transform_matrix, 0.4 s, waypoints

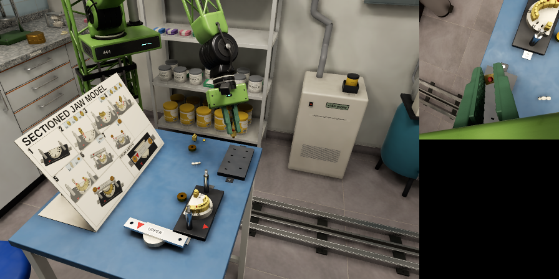R 1046 -8 1027, 53 -15 -83, -36 -93 -6, 14. Base. Camera 1589 -490 1513, -66 48 -57, 59 81 -1
matrix: 0.764 -0.362 0.533 1.046 -0.336 -0.930 -0.150 -0.008 0.550 -0.064 -0.832 1.027; gripper: 0.014
base: 0.000 0.000 0.000

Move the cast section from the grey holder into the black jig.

matrix: 0.832 0.000 0.555 1.077 -0.021 -0.999 0.031 -0.098 0.554 -0.037 -0.831 1.019; gripper: 0.000
